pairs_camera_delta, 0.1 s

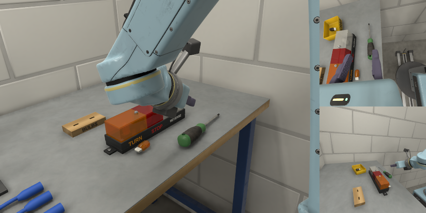R 59 -11 534, 52 18 83, 80 23 -55, 50. Camera 352, -5 -91 -42

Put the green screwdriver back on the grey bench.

position x=-3 y=-10 z=-9 rotation rx=+0.0 ry=+0.2 rz=-0.1
